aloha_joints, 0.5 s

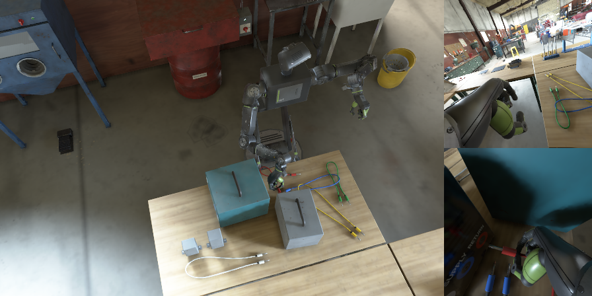R joints 44 20 -37 88 11 -107 135, 590 -216 44, 48 25 -84, -10 -94 -33, 0, tips 17 35 106, 20 54 108, 6 46 62, -10 43 56, -22 42 50. L joints -6 93 40 138 75 -75 76, 400 301 335, 34 -24 -91, -91 -33 -26, 15, tips 17 -26 107, 17 -68 108, 6 -43 75, -10 -40 66, -21 -39 60. Torso joints 447. Base. Camera 1371 -651 2040, -50 8 -86, 25 97 -6
[-0.097, 1.618, 0.696, 2.401, 1.308, -1.312, 1.321, 0.16, 0.017, -0.026, 0.107, 0.017, -0.068, 0.108, 0.006, -0.043, 0.075, -0.010, -0.040, 0.066, -0.021, -0.039, 0.060, 0.774, 0.356, -0.651, 1.529, 0.199, -1.865, 2.356, 0.00, 0.017, 0.035, 0.106, 0.020, 0.054, 0.108, 0.006, 0.046, 0.062, -0.010, 0.043, 0.056, -0.022, 0.042, 0.050, 0.447, 0.000, 0.000, 0.000]

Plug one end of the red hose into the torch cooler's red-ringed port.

[-0.097, 1.618, 0.696, 2.401, 1.308, -1.313, 1.322, 0.16, 0.018, -0.026, 0.107, 0.017, -0.068, 0.108, 0.006, -0.044, 0.075, -0.010, -0.041, 0.066, -0.021, -0.039, 0.060, 0.796, 0.320, -0.632, 1.433, 0.172, -1.820, 2.402, 0.00, 0.019, 0.044, 0.102, 0.021, 0.045, 0.103, 0.006, 0.045, 0.063, -0.010, 0.043, 0.055, -0.021, 0.042, 0.051, 0.447, 0.000, 0.000, 0.000]
